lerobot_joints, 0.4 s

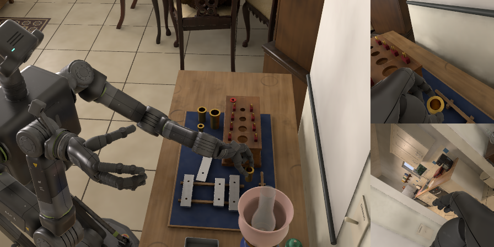R joints 75 6 -10 114 8 -97 106, 543 -139 629, 74 67 2, 67 -74 -8, 96, tips 15 -12 123, 21 106 124, 4 106 125, -13 107 122, -28 104 102. L joints 41 23 -26 83 -9 -91 110, 622 346 106, 53 -3 -85, -7 -100 0, 17, tips 15 -24 124, 15 -67 125, 6 -43 67, -9 -40 60, -21 -39 54. Torso joints 301. Base. Camera 932 -575 1233, -38 62 -68, 87 48 -5
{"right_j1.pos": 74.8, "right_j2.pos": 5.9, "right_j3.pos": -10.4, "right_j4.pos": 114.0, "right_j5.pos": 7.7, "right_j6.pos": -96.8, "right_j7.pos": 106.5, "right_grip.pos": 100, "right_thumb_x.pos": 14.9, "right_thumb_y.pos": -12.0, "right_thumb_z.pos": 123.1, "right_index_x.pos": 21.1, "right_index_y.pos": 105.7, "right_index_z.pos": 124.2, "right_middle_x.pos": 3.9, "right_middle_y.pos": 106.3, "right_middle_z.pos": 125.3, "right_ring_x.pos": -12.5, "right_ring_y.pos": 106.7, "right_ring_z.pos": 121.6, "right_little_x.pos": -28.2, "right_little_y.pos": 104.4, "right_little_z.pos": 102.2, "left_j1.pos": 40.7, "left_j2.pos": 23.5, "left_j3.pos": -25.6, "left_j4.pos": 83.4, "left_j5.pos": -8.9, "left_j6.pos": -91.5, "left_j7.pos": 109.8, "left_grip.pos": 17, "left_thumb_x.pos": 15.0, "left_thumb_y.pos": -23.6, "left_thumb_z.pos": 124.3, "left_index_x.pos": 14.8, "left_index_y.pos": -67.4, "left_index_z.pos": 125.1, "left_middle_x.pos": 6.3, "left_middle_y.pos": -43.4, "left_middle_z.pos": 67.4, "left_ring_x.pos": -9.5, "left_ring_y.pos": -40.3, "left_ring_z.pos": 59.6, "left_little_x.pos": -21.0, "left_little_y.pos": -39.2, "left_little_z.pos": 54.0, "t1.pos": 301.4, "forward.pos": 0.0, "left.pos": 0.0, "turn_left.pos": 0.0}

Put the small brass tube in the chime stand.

{"right_j1.pos": 74.8, "right_j2.pos": 5.9, "right_j3.pos": -10.4, "right_j4.pos": 114.0, "right_j5.pos": 7.7, "right_j6.pos": -96.8, "right_j7.pos": 106.5, "right_grip.pos": 100, "right_thumb_x.pos": 14.9, "right_thumb_y.pos": -12.0, "right_thumb_z.pos": 123.1, "right_index_x.pos": 21.1, "right_index_y.pos": 105.6, "right_index_z.pos": 124.3, "right_middle_x.pos": 3.9, "right_middle_y.pos": 106.3, "right_middle_z.pos": 125.3, "right_ring_x.pos": -12.6, "right_ring_y.pos": 106.7, "right_ring_z.pos": 121.6, "right_little_x.pos": -28.2, "right_little_y.pos": 104.3, "right_little_z.pos": 102.2, "left_j1.pos": 41.7, "left_j2.pos": 24.2, "left_j3.pos": -26.3, "left_j4.pos": 84.1, "left_j5.pos": -7.8, "left_j6.pos": -92.8, "left_j7.pos": 109.8, "left_grip.pos": 2, "left_thumb_x.pos": 16.2, "left_thumb_y.pos": -35.0, "left_thumb_z.pos": 122.2, "left_index_x.pos": 17.1, "left_index_y.pos": -56.7, "left_index_z.pos": 122.2, "left_middle_x.pos": 6.4, "left_middle_y.pos": -43.4, "left_middle_z.pos": 63.7, "left_ring_x.pos": -10.4, "left_ring_y.pos": -41.3, "left_ring_z.pos": 57.0, "left_little_x.pos": -21.1, "left_little_y.pos": -40.5, "left_little_z.pos": 51.5, "t1.pos": 301.2, "forward.pos": 0.0, "left.pos": 0.1, "turn_left.pos": 0.0}
